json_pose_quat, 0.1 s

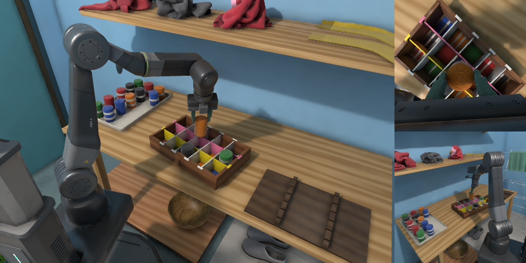R 415 -351 182, 25 9 -96, 35 -94 0, 51. Base. Camera -441 -540 768, 78 19 -60, 24 -97 1
{"arm": {"position": [0.415, -0.351, 0.182], "rotation": [0.024, -0.976, -0.174, -0.130], "gripper": 0.051}, "base": [0.000, 0.000, 0.000]}

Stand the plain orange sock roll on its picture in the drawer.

{"arm": {"position": [0.390, -0.389, 0.179], "rotation": [0.022, -0.976, -0.173, -0.128], "gripper": 0.036}}
